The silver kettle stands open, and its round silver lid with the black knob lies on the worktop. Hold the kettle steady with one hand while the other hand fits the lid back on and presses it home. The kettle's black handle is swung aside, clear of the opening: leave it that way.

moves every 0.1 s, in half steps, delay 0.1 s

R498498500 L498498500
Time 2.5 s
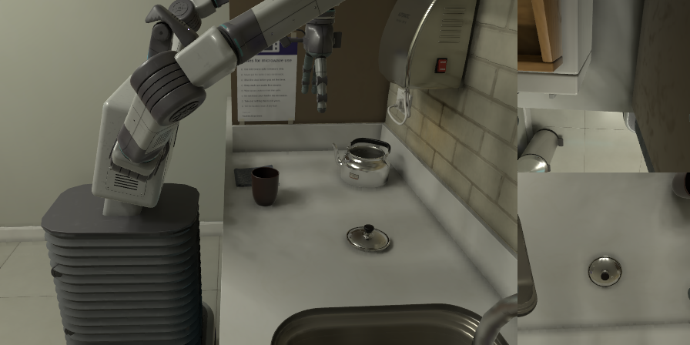C525 R528564486500600500494500600126t500425646i512574647m488574647e457550440 L514563675500600500506500400126t500575645i512426647m488426647e427542682

hold
R498500500 L498500498
Re500490500 Le502488502
Re498482496 Le500480504
Re496476496 L496496500e498474504
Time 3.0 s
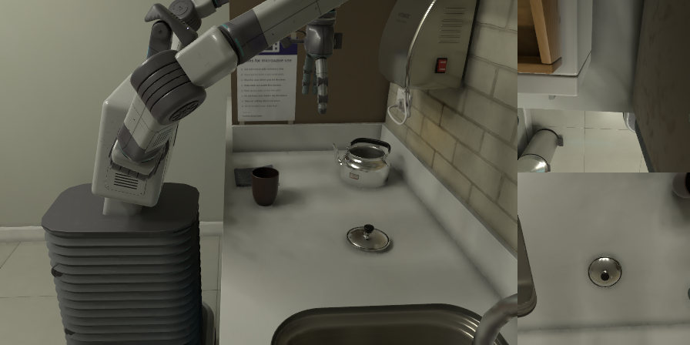C525 R528564486500600500494500600126t500425646i512574647m488574647e456548440 L514563675500600500506500400126t500575645i512426647m488426647e426540682

Re498478496 Le500476504
R500502498e496474496 Le498470504
Re494468496 Le498466506
Re492464496 Le496464506
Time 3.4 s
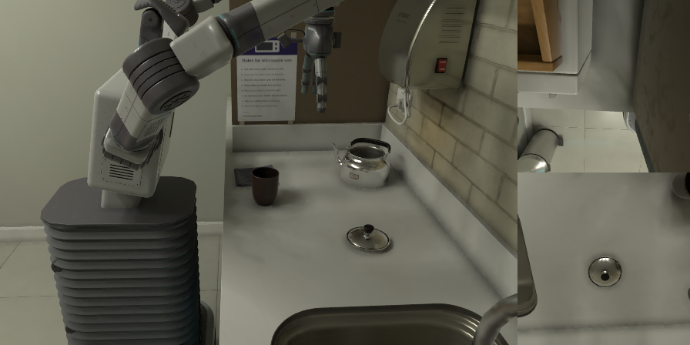C525 R528565485500600500494500600126t500425646i512574647m488574647e454542438 L514563675500600500506500400126t500575645i512426647m488426647e424534684

Re494464496 Le496464506
R496500500e494466496 Le496462506
Re494466496 Le498462506
Re496466496 Le498462504
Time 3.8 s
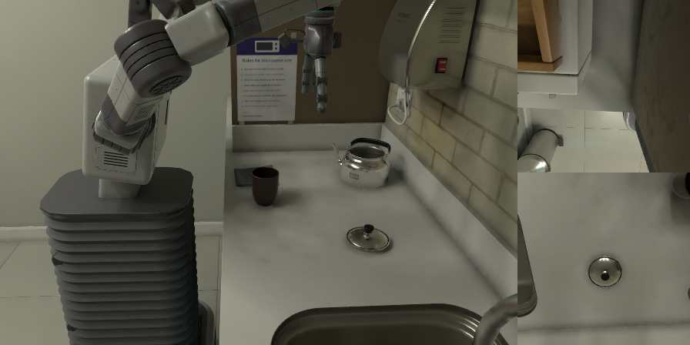C525 R528565486500600500494500600126t500425646i512574647m488574647e452535437 L514563675500600500506500400126t500575645i512426647m488426647e422526685

Re496466498 Le498464504
Re496464498 Le498464504
R496498500e496464498 Le500464504
R496496500e496464498 Le500464504
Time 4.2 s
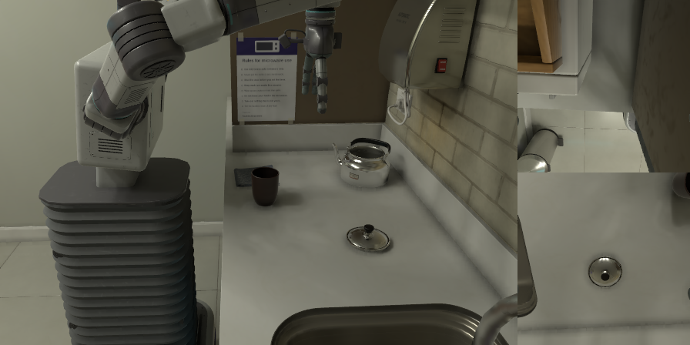C525 R528565485500600500494500600126t500425646i512574647m488574647e450528436 L514563675500600500506500400126t500575645i512426647m488426647e421519686

Re498464500 L496496500e500464504
Re498472500 Le502470502
Re500478500 Le502476500
R498498498e500484500 L498498498e504484500
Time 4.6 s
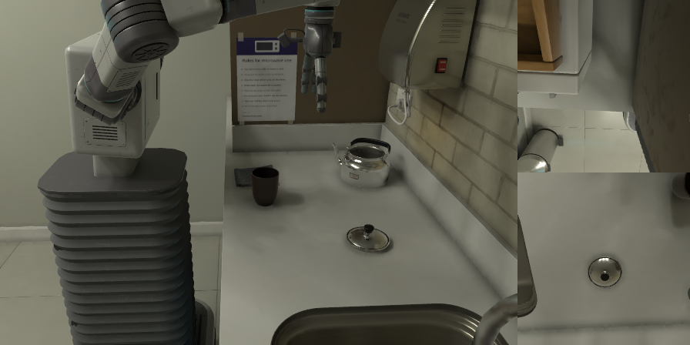C525 R528565486500600500494500600126t500425646i512574647m488574647e449521435 L514563675500600500506500400126t500575645i512426647m488426647e420512687

Re500486500 Le502488500
hold
hold
hold
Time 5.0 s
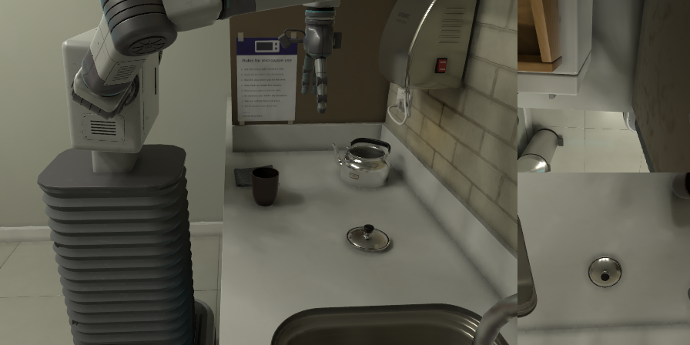C525 R528565485500600500494500600126t500425646i512574647m488574647e449520435 L514564675500600500506500400126t500575645i512426647m488426647e420511687

E500507
E500528
E500556
E500575
